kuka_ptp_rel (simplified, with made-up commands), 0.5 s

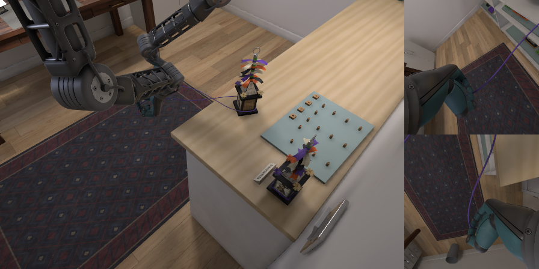R joints 21 9 -117 79 46 -81 62, -66 -80 900, -70 -62 -34, 31 16 -94, 0, tips 18 37 106, 19 50 107, 7 45 63, -11 43 55. L joints -9 14 -120 61 7 -63 -142, -242 146 804, -10 -30 -95, 24 -93 27, 0, tips 17 -39 105, 20 -48 106, 7 -45 63, -10 -43 56. Torso joints 687. Base. Camera 603 -383 1612, -44 44 -79, 70 72 1

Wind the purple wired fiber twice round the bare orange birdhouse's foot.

R: PTP_REL {A1 -0.09, A2 0.37, A3 0.05, A4 0.67, A5 -0.57, A6 0.15, A7 0.23}
L: PTP_REL {A1 -0.17, A2 0.45, A3 -0.34, A4 0.03, A5 -0.59, A6 0.07, A7 0.42}
